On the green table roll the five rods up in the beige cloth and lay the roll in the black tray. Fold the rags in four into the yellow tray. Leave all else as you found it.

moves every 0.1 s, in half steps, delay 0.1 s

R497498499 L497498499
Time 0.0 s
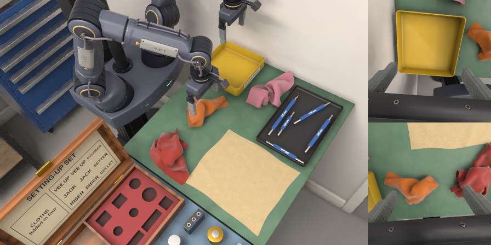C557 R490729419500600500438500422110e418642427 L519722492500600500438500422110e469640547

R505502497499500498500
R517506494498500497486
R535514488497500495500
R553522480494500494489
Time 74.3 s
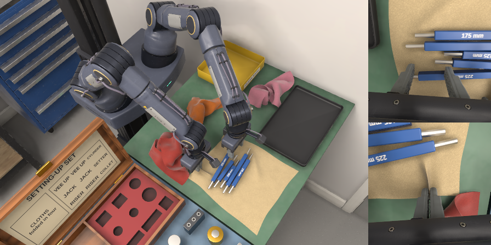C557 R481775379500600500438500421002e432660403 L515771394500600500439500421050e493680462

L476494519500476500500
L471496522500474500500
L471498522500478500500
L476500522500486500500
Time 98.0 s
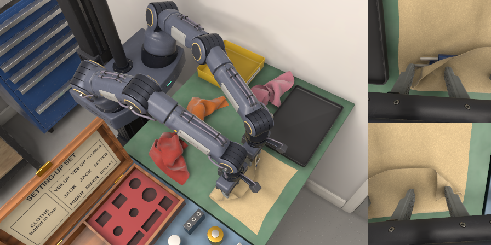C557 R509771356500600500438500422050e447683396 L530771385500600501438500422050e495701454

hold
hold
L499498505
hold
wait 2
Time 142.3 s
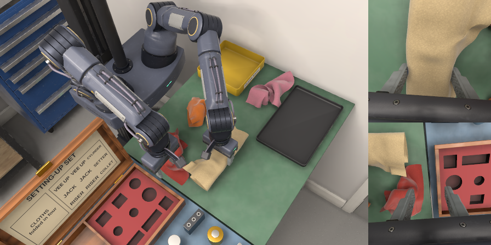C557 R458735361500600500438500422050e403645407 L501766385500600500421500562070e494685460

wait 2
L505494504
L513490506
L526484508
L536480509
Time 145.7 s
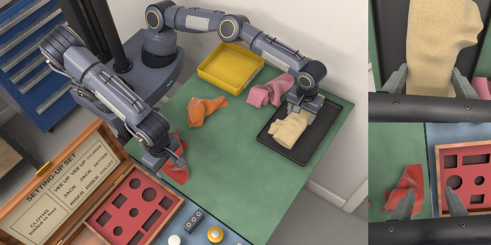C557 R458735361500600500438500422050e402645407 L576765421502600498422503562070e519702477

L491520508501500502500
L489516509501500502500
L489514509501500502500
L489510509501500502500
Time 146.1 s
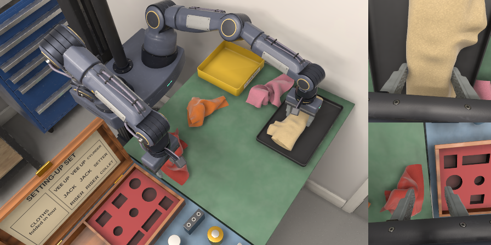C557 R458735361500600500438500422050e403645407 L575770422501600499422502562070e520701479

L489508509501500502500
L487506510501500502500
L487506510
L487508510
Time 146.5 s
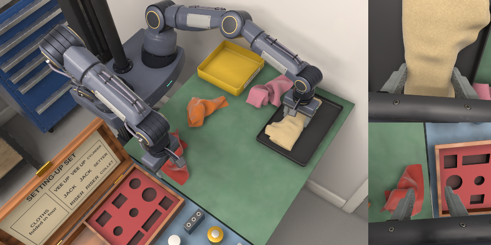C557 R458735361500600500438500422050e403645407 L573772423500600500421501562070e521699481

L489510509
L492512510
L495510508
L498510504
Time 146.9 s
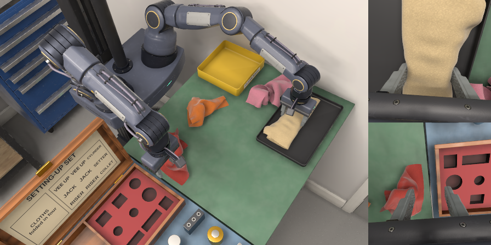C557 R458735361500600500438500422050e403645407 L571772424499600500421499562070e521697482

hold
hold
hold
hold
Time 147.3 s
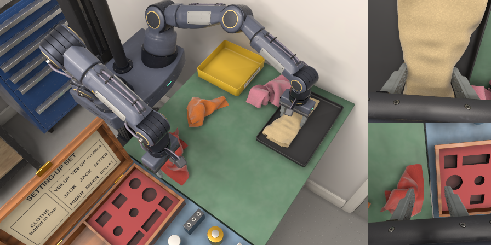C557 R458735361500600500438500422050e403645407 L571774425500600500421500562070e521696483

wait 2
L498496501
L498498501500500500510
hold
L498498501500500500508
hold
L497498502500500500504
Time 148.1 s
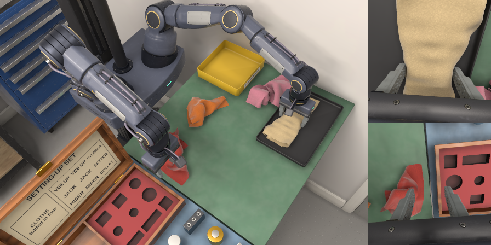C557 R458735361500600500438500422050e403645407 L571774425500600500421500562080e521697483

L498494504
L499486503
L499478503
L498470501
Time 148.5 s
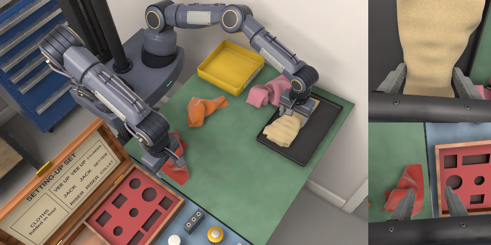C557 R458735361500600500438500422050e403645407 L571773425500600500421500562082e521696483

L498466501
L498466501
L498468504
L498470504
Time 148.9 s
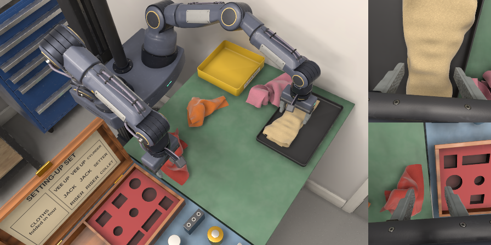C557 R458735361500600500438500422050e403645407 L571767425500600500421500562084e520694483

L498476501
L498484501
hold
hold
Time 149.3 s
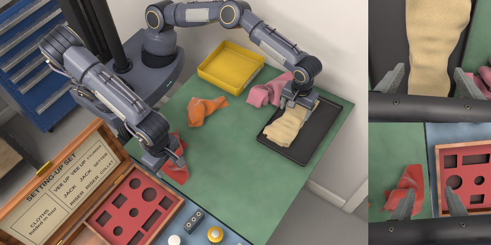C557 R458735361500600500438500422050e403645407 L571762425500600500421500562084e520692483

hold
L491494505e503496510
L482486509
L469476514
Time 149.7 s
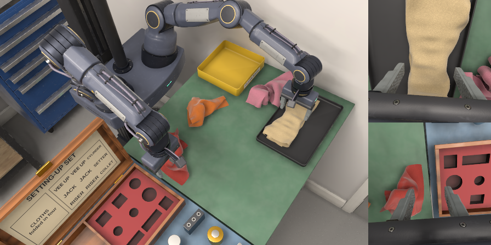C557 R458735361500600500438500422050e403645407 L570761425500600500421500562084e520690485

L456470517
L447470520500496500500
L443476522500490500494
L442486523500480500500
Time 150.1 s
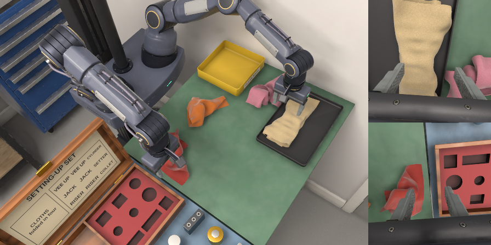C557 R458735361500600500438500422050e403645407 L563757428500600500421500561084e518681490

L442494523500474500489
L443500522499470503500
L442502524499468503495
L443504522500466500500
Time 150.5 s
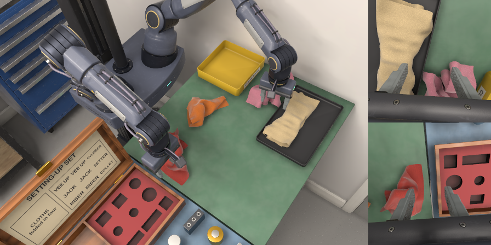C557 R458735361500600500438500422050e403645407 L552755432500600500412500547073e514670497

L441504522500466500495
L441504522500466500500
L443504522500468500495
L443504522500468500500
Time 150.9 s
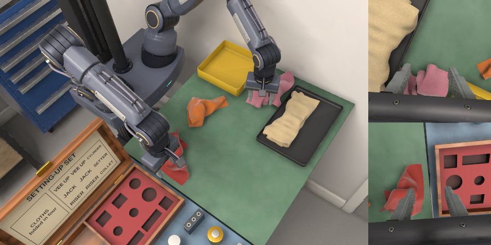C557 R458735361500600500438500422050e403645407 L540756437500600500403500525063e509663501

L443504522501468502495
L442504521501468502500
L441506522500466500495
L441504522500466500500
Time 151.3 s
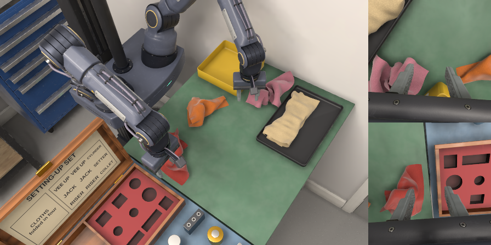C557 R458735361500600500438500422050e403645407 L529758441500600500400500502053e504657503

L443504522500468500500
L447506520500470500500
L451508520500472500494
L460514515501480502500
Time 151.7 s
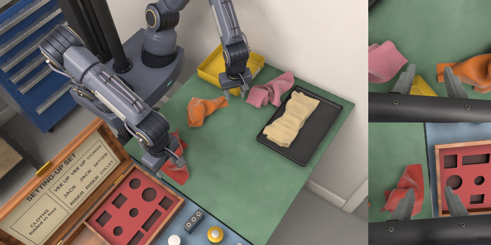C557 R458735361500600500438500422050e403645407 L516759445501600500403501477043e497651504

L468522512498486501500
L480528510
L486528508500498500500
L490520503
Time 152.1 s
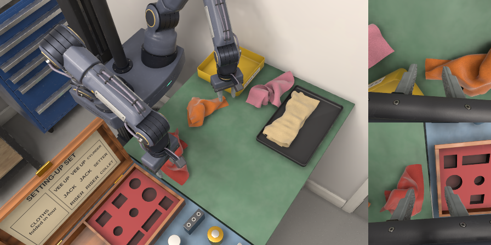C557 R458735361500600500438500422050e403645407 L511764447500600499405500468042e497651503

L494514501
L497506502
L499502503
hold
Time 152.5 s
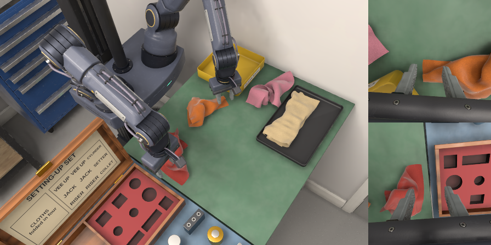C557 R458735361500600500438500422050e403645407 L510767448500600500405500468042e497652501

hold
L502504499
L502510496
L503516493
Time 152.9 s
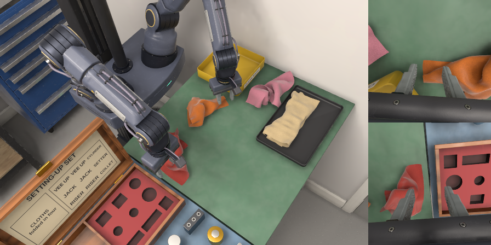C557 R458735361500600500438500422050e403645407 L510768447500600500405500468042e498653501

L504520491500500500496
L503520493
L501518497
L498516501e512512493
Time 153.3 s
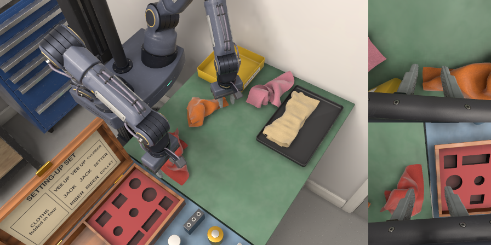C557 R458735361500600500438500422050e403645407 L511772446500600500405500468038e499655497

L498514504
L496508509
L496504512
L496502512
